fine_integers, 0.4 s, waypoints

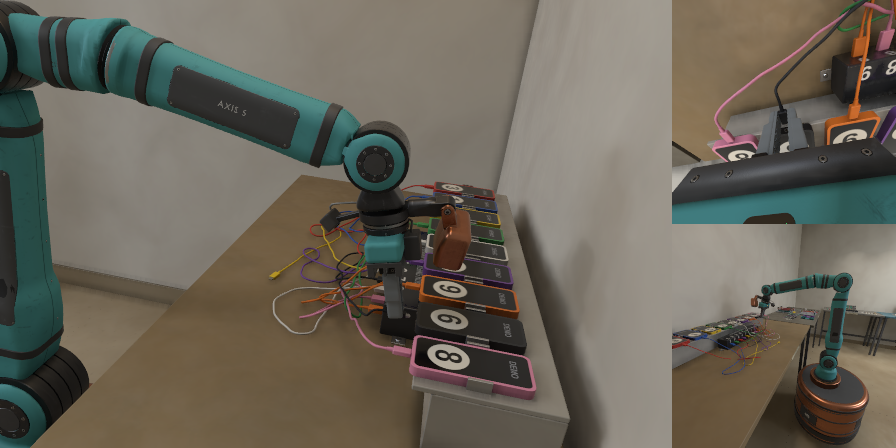R 655 -131 118, 23 -6 -97, 26 97 0, 11. Camera 494 -807 513, 8 92 -37, 99 -5 10
65512,-13134,11794,3784,28738,-492,1146

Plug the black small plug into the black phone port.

66111,-13400,11753,3659,28687,-411,9
